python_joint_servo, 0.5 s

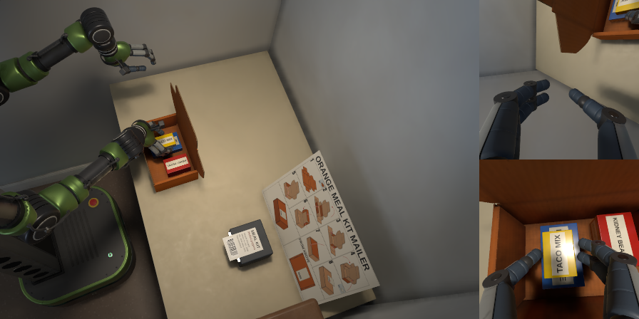R joints -32 3 70 35 -31 89, 520 44 830, 53 -2 -85, -5 -100 0, 55, tips 0 -36 145, 12 37 147, -12 35 146. L joints 3 -3 114 1 -105 -6, 544 234 1033, 72 -4 -70, -70 3 -72, 29, tips 0 24 145, 12 -23 147, -12 -23 147. Torso joints 785. Base. Camera 406 -577 2106, 24 33 -91, 91 -40 10
right.servo_j([-0.561, 0.052, 1.226, 0.619, -0.537, 1.553])
right.gripper.move(0.055)
right.move_thumb(0.000, -0.036, 0.145)
right.move_index(0.012, 0.037, 0.147)
right.move_middle(-0.012, 0.035, 0.146)
left.servo_j([0.051, -0.051, 1.992, 0.012, -1.837, -0.097])
left.gripper.move(0.029)
left.move_thumb(0.000, 0.024, 0.145)
left.move_index(0.012, -0.023, 0.147)
left.move_middle(-0.012, -0.023, 0.147)
torso.move(0.785)
base.move(0.000, 0.000, 0.000)

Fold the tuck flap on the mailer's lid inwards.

right.servo_j([-0.563, 0.017, 1.370, 0.529, -0.628, 1.662])
right.move_index(0.012, 0.036, 0.147)
left.servo_j([-0.091, -0.008, 2.027, -0.004, -1.915, 0.040])
left.gripper.move(0.030)
